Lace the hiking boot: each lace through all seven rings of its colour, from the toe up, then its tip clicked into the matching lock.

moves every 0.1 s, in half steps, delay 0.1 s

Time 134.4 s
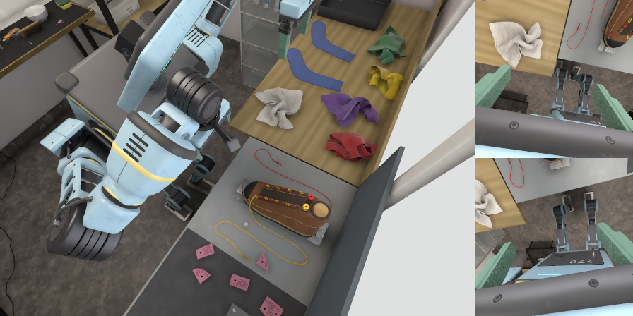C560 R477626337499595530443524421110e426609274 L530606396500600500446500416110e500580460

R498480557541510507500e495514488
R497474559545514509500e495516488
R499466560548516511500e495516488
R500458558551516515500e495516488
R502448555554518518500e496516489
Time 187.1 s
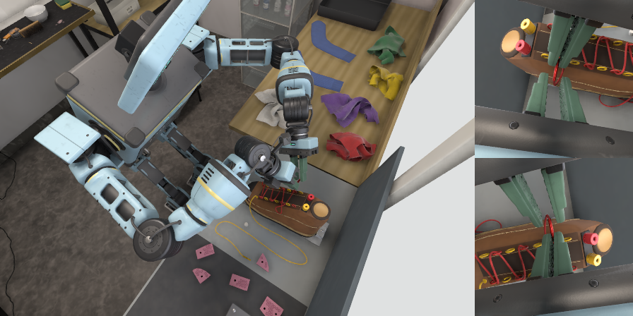C560 R536674322561579491569442457003e445651279 L540675327508565424431559543017e535650445

hold
hold
L500500500500500500483
hold
hold
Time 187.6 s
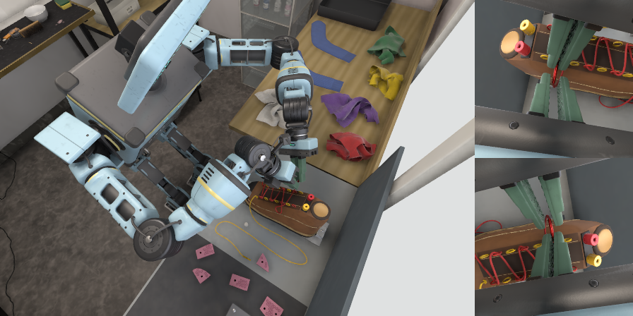C560 R536674322561579492569442457003e445651279 L540675327508565424431559543005e535650445

hold
R500500500500500500515
hold
hold
hold
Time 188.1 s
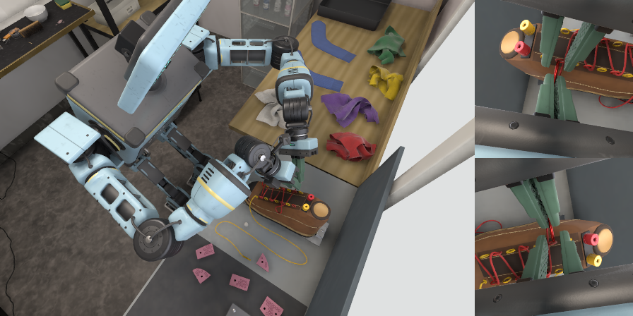C560 R536674322561579492569442457018e445651279 L539675327508565424431559543003e535650445

R499500497
R496502494
R490504488 L501500498
R485506481 L501504498
R486506479 L502510496
R490508484 L504514496500498500500
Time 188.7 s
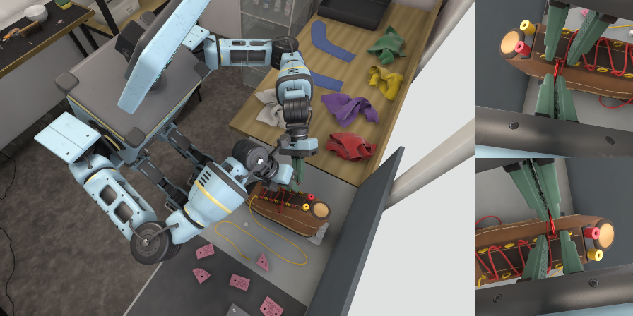C560 R534674320561579492569442457018e443652277 L540675327508565424431559543003e535650445

R498512490 L505516494
R506514492 L505514494501498498500
R508514493e500500500 L504512496
R505510498 L502508496
R503504499
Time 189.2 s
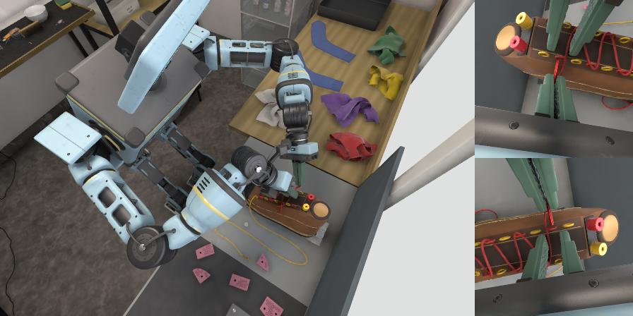C560 R534677317561579492569442457018e441653275 L541679326510565425431559542003e535652443

L500502500
hold
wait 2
R502500501 L497500496502500501500
L493500492
R502500501502500501500 L488498487
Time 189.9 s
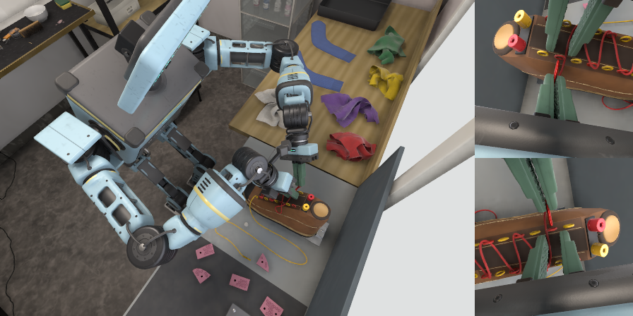C560 R534678317561579492569442457018e441653275 L541680325510565425431559542003e535652443

L489496486
L490496488e500490487
L493498492
L496500496
hold
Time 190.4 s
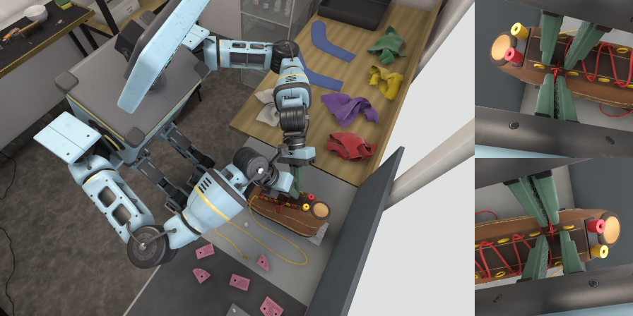C560 R535678317561579492569442456018e441653276 L538679322510566425431559542003e535651440

hold
R500500500500500500482
hold
hold
L500500500
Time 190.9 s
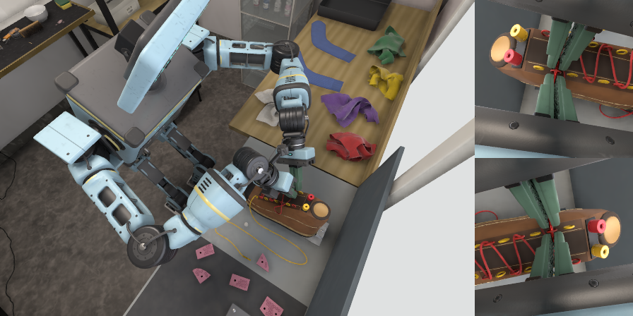C560 R534678317561579492569442456003e441653276 L538679322510565425431559542003e535651439

L500500500500500500514
hold
hold
hold
hold
R498500499 L499496502
